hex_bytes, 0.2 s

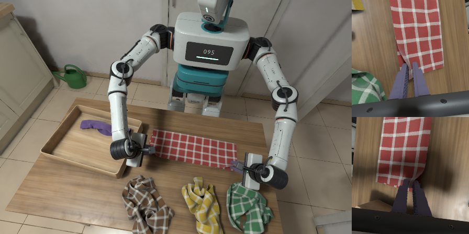R -76 775 376, 28 86 42, -15 47 -87, 12. L 313 775 308, -13 87 48, 14 -47 87, 12. Base. Camera 800, 5 80 59, 100 -6 0

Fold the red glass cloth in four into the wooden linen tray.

80F8037B479C8047EAE8180E7ED7B083B80A814E81800800800
